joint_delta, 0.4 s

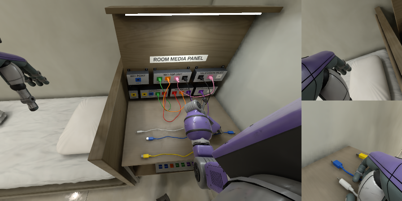R joints 24 8 30 90 -46 -111 143, 238 -527 811, -1 -56 -83, -100 -6 5, 15, tips 17 26 106, 18 68 108, 6 43 74, -10 40 66. L joints 98 45 -50 122 63 -107 61, 468 152 1187, 0 0 -100, -100 0 0, 96, tips 15 12 123, 21 -106 124, 4 -106 125, -13 -107 122. Torso joints 484. Base. Head -27 46. Camera 131 -36 1376, 62 -31 -72, -45 -89 0

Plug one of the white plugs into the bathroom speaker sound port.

R549517539434490472544495t500502501i500498501m500500500r500500500 B500500500
